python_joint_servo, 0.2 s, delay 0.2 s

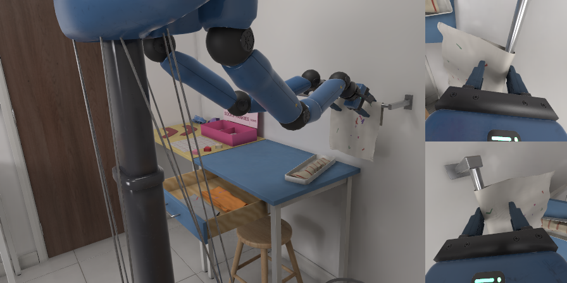R joints -15 44 63 -15 -53 -73, 838 -66 1117, 83 0 -56, -56 0 -83, 55. L joints -14 44 64 -14 -54 -73, 839 73 1119, 83 0 -56, 56 0 83, 49. Torso joints 756. Base. Camera -399 -924 1431, 48 83 -29, 85 -52 -7
right.servo_j([-0.255, 0.766, 1.107, -0.259, -0.932, -1.270])
right.gripper.move(0.055)
left.servo_j([-0.243, 0.767, 1.111, -0.250, -0.935, -1.279])
left.gripper.move(0.049)
torso.move(0.756)
base.move(0.000, 0.000, 0.000)

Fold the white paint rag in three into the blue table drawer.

right.servo_j([-0.255, 0.764, 1.104, -0.257, -0.937, -1.271])
right.gripper.move(0.054)
left.servo_j([-0.242, 0.765, 1.110, -0.246, -0.940, -1.279])
left.gripper.move(0.044)
